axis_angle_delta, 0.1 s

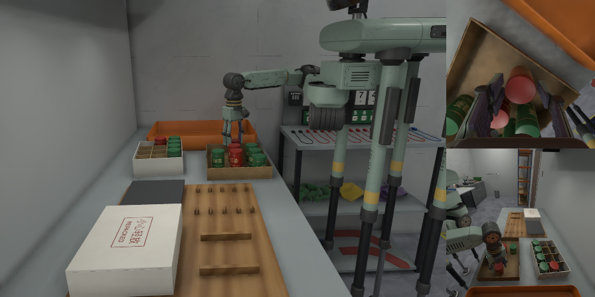R 525 -226 71, -1 0 -100, -82 -58 1, 57. Base. Camera 620 1063 440, -4 -95 -30, -100 4 -1

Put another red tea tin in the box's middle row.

position: 0.0 0.0 0.0; gripper: 4.3
